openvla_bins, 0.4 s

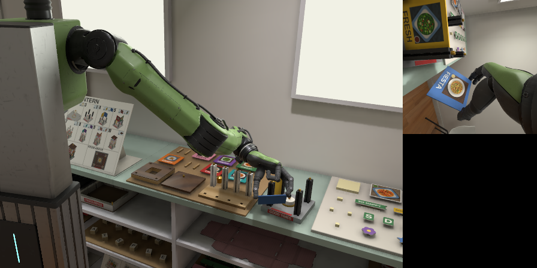R 215 180 1114, -1 85 -52, 98 -11 -19, 81, tips 15 -2 125, 24 95 125, 6 93 126, -10 42 59. Base. Camera 685, 1 -94 -35

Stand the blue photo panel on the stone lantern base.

156 129 118 131 191 162 177 128 128 128 128 128 128 128 128 128 128 128 128 128 128 128
